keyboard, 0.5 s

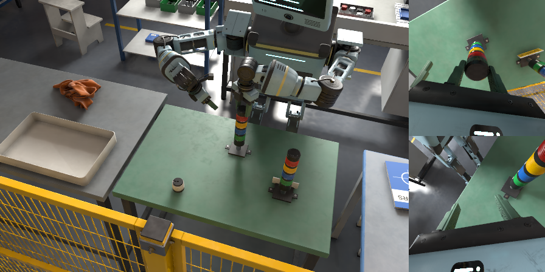R 37 1061 1248, 53 81 25, 43 0 -90, 78. L 170 1013 1137, 0 100 0, 61 0 -79, 49. Base. Camera 2063, 1 72 70, 100 -1 0

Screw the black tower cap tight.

L> e7 x14
